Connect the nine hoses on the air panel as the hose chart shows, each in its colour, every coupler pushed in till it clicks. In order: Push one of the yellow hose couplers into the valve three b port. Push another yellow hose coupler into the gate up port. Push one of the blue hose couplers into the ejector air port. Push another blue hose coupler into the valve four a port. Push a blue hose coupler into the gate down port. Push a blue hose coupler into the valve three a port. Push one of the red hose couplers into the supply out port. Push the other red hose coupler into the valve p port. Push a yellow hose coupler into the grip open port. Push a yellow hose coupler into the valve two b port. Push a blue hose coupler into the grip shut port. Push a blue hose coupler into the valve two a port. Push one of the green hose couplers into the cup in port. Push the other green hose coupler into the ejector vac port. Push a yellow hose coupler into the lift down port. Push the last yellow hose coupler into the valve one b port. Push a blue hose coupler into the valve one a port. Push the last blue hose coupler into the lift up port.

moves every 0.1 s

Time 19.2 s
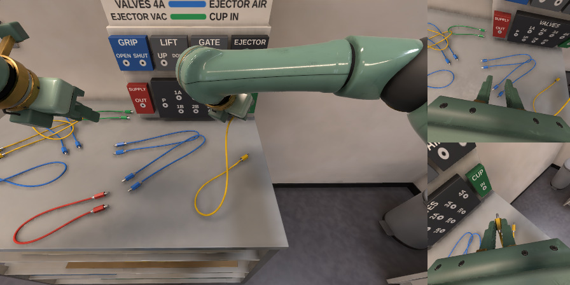C546 R515573347536575556584500446014e567527302 L433563327506582557599500488028e368535261 E500546

R492442499508491495500
R491442498508491495500
R491442498508491496500
R491442498508491497500
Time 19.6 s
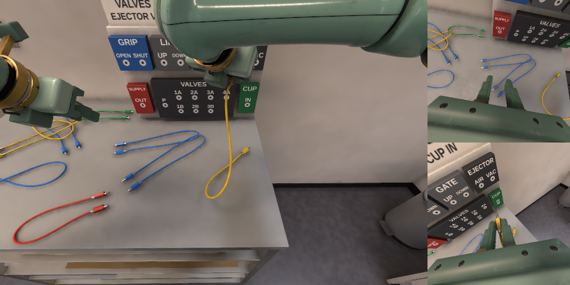C546 R511547347531565569591500459014e566512298 L433563326506582557599500488028e368535261 E500546

R491442498509490497500
R491442498509490497500
R491442498509491497500
R490441498510491498500
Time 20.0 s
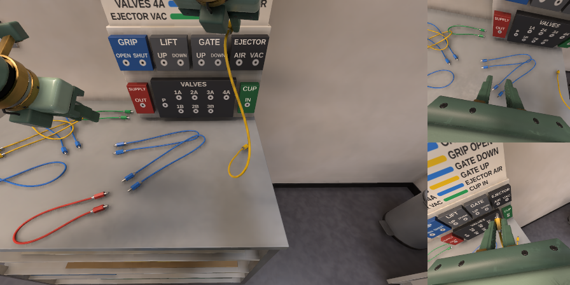C546 R507521346523554581596500473014e566502293 L433563326506582557599500488028e368535261 E500546

R490442498510490498500
R491442498509490498500e497493496
R491444497509491499500e495495497
R491447497509491499500
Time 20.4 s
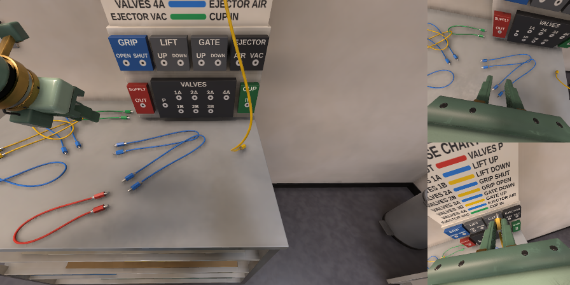C546 R503496345512542590599500487014e565498291 L433563326506582557599500488028e368535261 E500546

R491452498509492499500
R493459498508493500500
R494467498506494500500
R497481499
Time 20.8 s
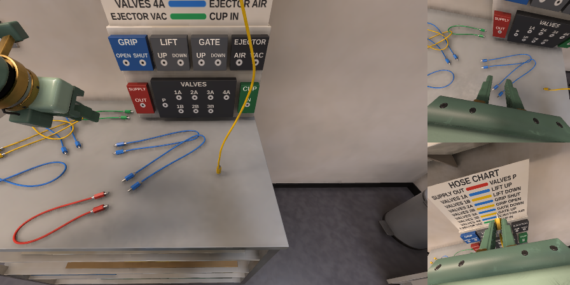C546 R499478344502532595600499498014e562495289 L433563326506582557599500488028e368535261 E500546

R499493500
hold
R500500499501500501500
hold
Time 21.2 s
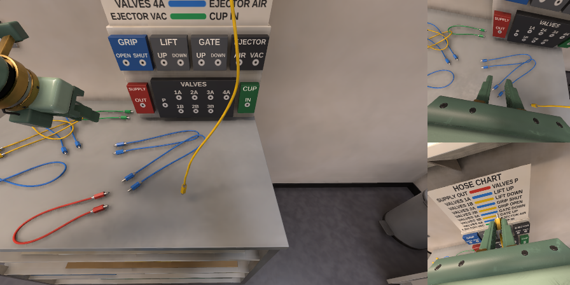C546 R499476344501531595600500499014e562495289 L433563326506582557599500488028e368535261 E500546

R501499499500500500500
hold
hold
R500500500
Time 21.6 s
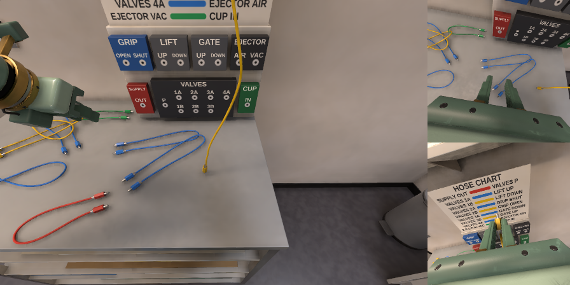C546 R499476344501531595600500499014e562495289 L433563326506582557599500488028e368535261 E500546

hold
hold
hold
hold
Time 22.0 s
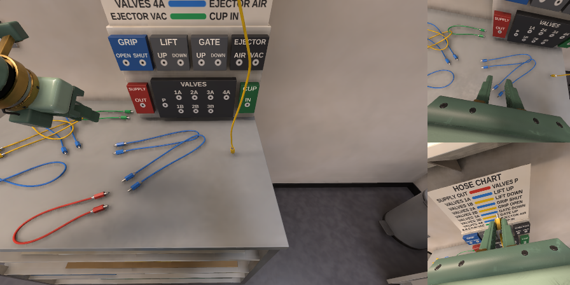C546 R499476344501531595600500499014e562495289 L433563326506582557599500488028e368535261 E500546

hold
hold
hold
B499504501
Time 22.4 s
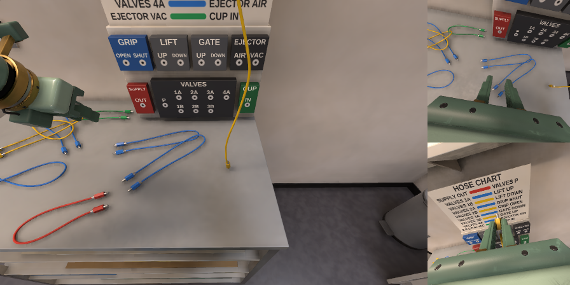C546 R499476344501531595600500499014e562495289 L433563326506582557599500488028e368535261 E500546

B497511501
B495520500
B493529500
B491535501
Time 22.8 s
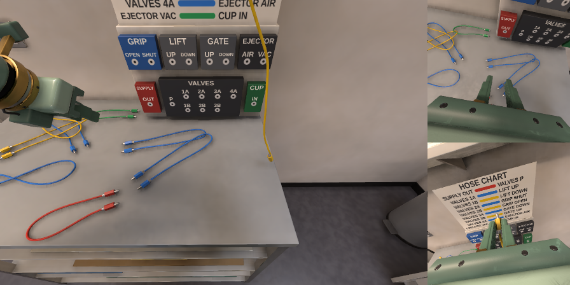C546 R499476344501531595600500499014e559495288 L433563326506582557599501488028e366535260 E500546

B489539501
B489542501
B489543501
B489541501
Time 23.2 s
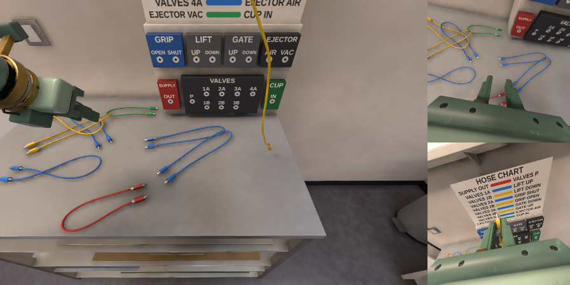C546 R499476344501531595600500499014e559495288 L433563326506582557599500488028e366535260 E500546

B490537500
B492530500
B494522501
B496514501
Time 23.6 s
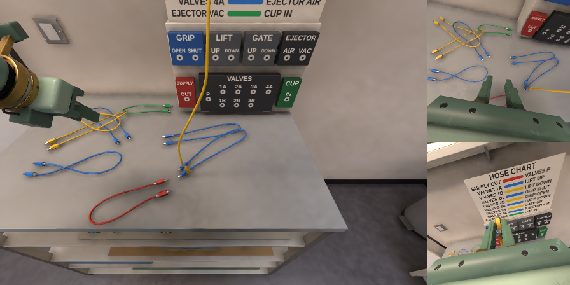C546 R499476344501531595600500499014e562495289 L434563326507582557599500488028e369535261 E500546

hold
hold
hold
hold
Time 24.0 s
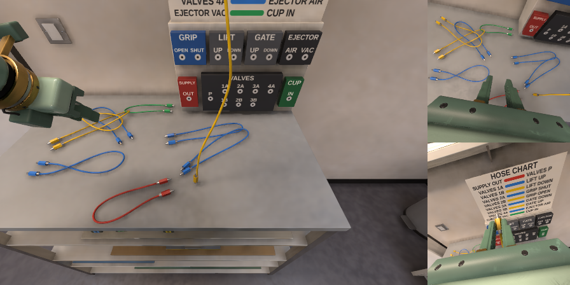C546 R499476344501531595600500499014e561495289 L433563326506582557599500488028e368535261 E500546

hold
hold
hold
hold
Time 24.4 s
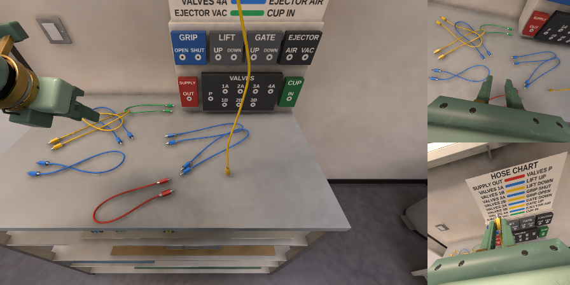C546 R499476344501531595600500499014e562495289 L433563326506582557599500488028e368535261 E500546

hold
hold
R491499512
R482499526
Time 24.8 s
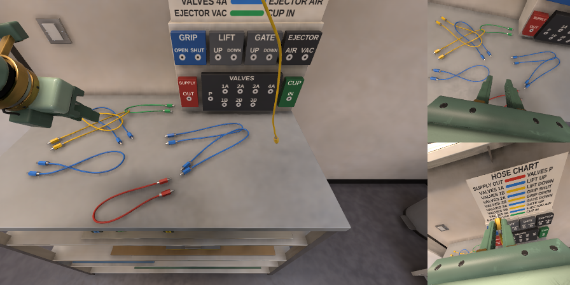C546 R498476347501531595600500498014e559496289 L433563326506582557599500488028e368535261 E500546

R477500531
R478500530
R482499526
R485499522
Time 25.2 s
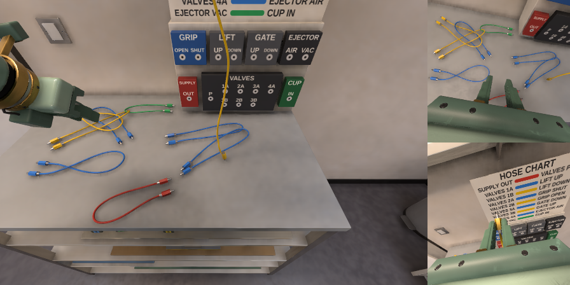C546 R490476358502532595600500498014e547498289 L433563326506582557599500489028e369535261 E500546

R488499517
R491500512
R495501506
R498503501
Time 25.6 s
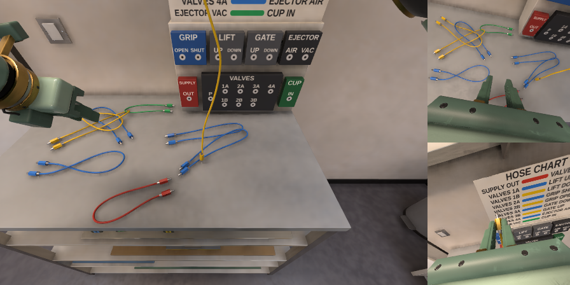C546 R485477366501531595600500499014e540499288 L433563326506582557599500488028e369535261 E500546

R500505499
R501506499
R501506500
R500505500
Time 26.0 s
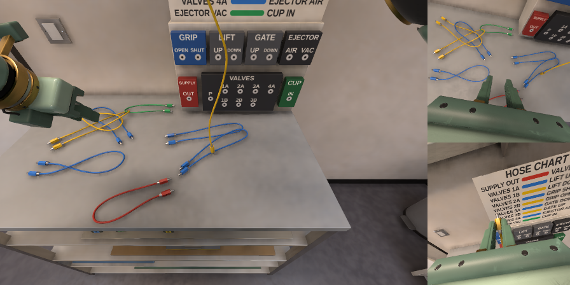C546 R485479366501531595600500499014e542500290 L433563326506582557599500488028e368535261 E500546

R500504499
R500504499
R500504499
R500504499
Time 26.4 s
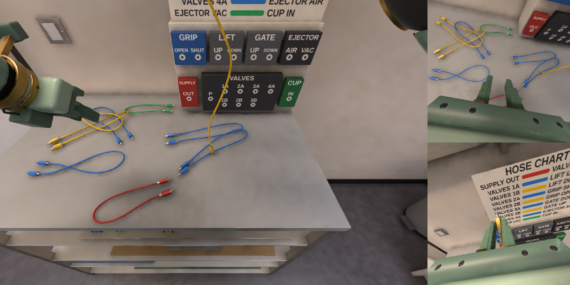C546 R485481366501531595600500499014e542502291 L433563326506582557599500488028e368535261 E500546

R500504499
R501504499
R501504499
R500504500
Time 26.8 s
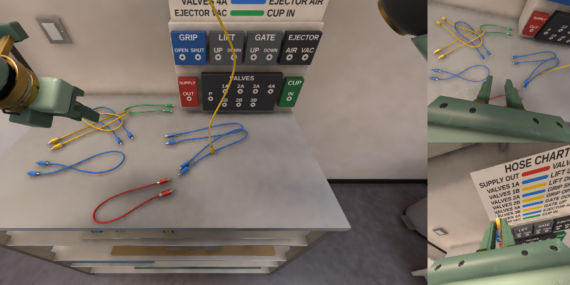C546 R485483366501531595600500499014e544503292 L433563326506582557599500488028e368535261 E500546

R500503500
R500501499
hold
hold
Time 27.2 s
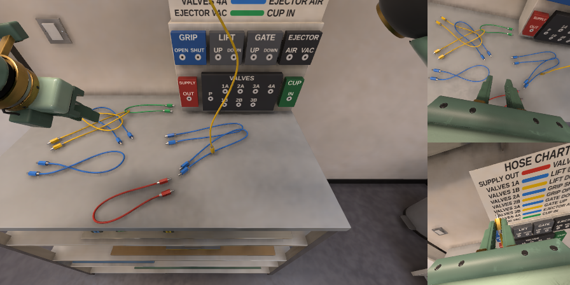C546 R485484366501531595600500499014e544503292 L433563326506582557599500488028e368535261 E500546

R500499499
hold
R500499498
hold
hold
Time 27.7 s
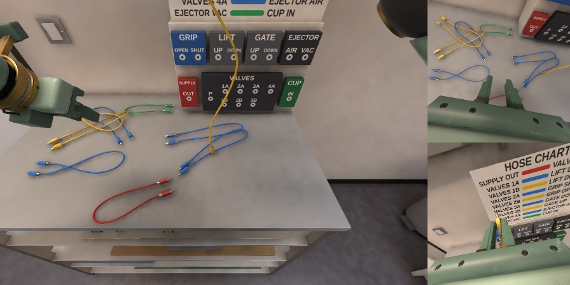C546 R485484365501531595600500499014e544503292 L433563326506582557599500488028e368535261 E500546

hold
hold
R508512489497500500500
R516525478495501500500e527506509
R523533472493502500500e533506508
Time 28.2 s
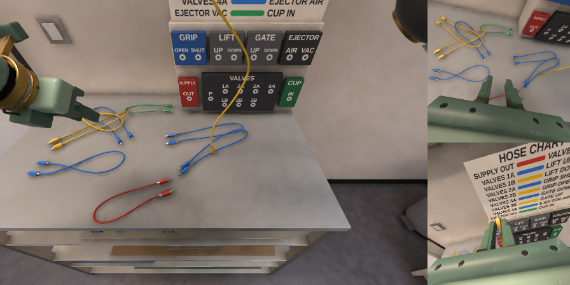C546 R488490361501534594600500499014e550505294 L433563326506582557599500488028e369535261 E500546

R525537468491502500500
R525540467490502500500
R526540468489503500500
R529542470488503500500
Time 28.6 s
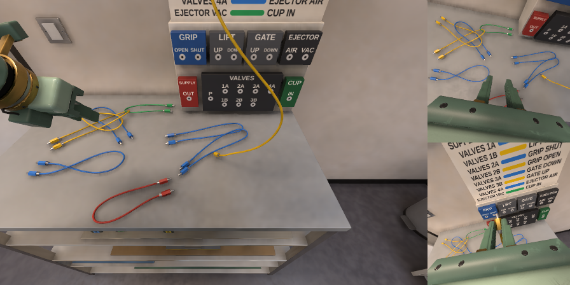C546 R500509345503547588600501496014e565507296 L433563326506582557599500488028e368535261 E500546

R532542473488503500500
R535543478488504500500
R536542482488504500500
R538542486488504501500e536514496
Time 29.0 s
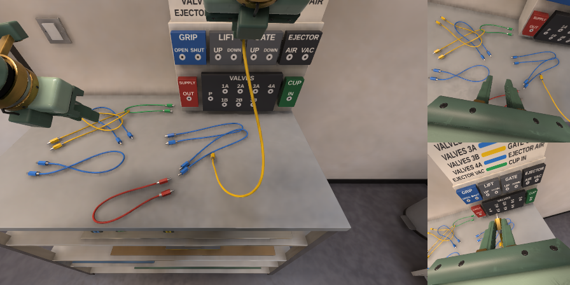C546 R515527336507561579600500492014e581508293 L433563326506582557599500488028e368535261 E500546

R541542490487504501500e536520496
R542541494487504501500e536522494
R541539497488504501500e535524493
R538535499489504501500e532527492
